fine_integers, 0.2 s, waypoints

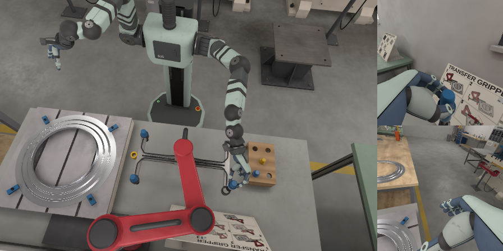R 439 -397 480, 51 -26 -82, -64 -75 -16, 81, tips 13 -10 103, 18 89 104, 3 90 105, -11 90 102. L 748 425 330, 75 -27 -60, -35 -94 0, 20, tips 13 -22 104, 20 -55 105, 6 -54 105, -8 -35 47. Base. Camera 977 260 1201, -45 -6 -89, -19 98 3
43925,-39666,47976,27382,-10840,9220,8060,1252,-1034,10329,1776,8898,10428,330,8962,10528,-1056,8989,10218,74807,42530,32971,26393,-4737,13186,2001,1263,-2212,10450,1995,-5542,10515,551,-5404,10521,-830,-3519,4716,0,0,0

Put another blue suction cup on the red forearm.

43949,-39707,47949,27392,-10849,9214,8060,1251,-1032,10330,1776,8897,10428,329,8961,10529,-1056,8988,10219,74698,42256,31456,26400,-4745,13188,519,1364,-3388,10163,1959,-4985,10333,472,-4735,10240,-828,-3523,4708,-5,-14,-1
